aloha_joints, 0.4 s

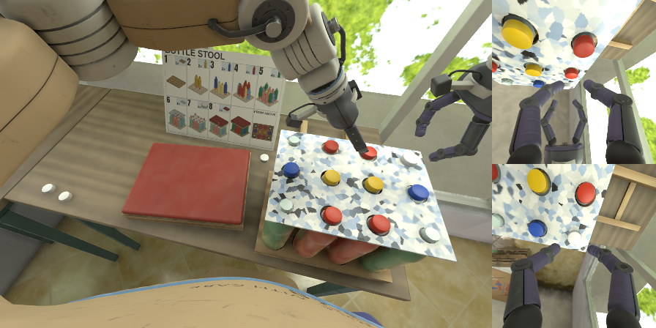R joints 136 34 -126 101 -75 34 145, 395 -309 1087, 0 0 -100, 100 9 0, 43, tips 0 -30 146, 0 30 146. L joints 104 -8 -91 75 -50 8 11, 402 -178 1077, 12 -63 -77, 98 18 0, 30, tips 0 23 146, 0 -23 147. Torso joints 527. Base. Head 7 55. Camera 92 7 1385, 57 8 -82, 13 -99 0
[1.813, -0.146, -1.588, 1.304, -0.875, 0.134, 0.193, 0.24, 0.000, 0.023, 0.146, 0.000, -0.023, 0.147, 2.377, 0.600, -2.204, 1.769, -1.317, 0.585, 2.524, 0.34, 0.000, -0.030, 0.146, 0.000, 0.030, 0.146, 0.527, 0.000, 0.000, 0.000, 0.128, 0.955]

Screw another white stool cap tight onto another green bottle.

[1.809, -0.124, -1.586, 1.325, -0.873, 0.131, 0.190, 0.24, 0.000, 0.024, 0.147, 0.000, -0.024, 0.147, 2.372, 0.581, -2.197, 1.763, -1.317, 0.589, 2.536, 0.35, 0.000, -0.030, 0.146, 0.000, 0.030, 0.146, 0.527, 0.008, 0.037, 0.063, 0.128, 0.955]
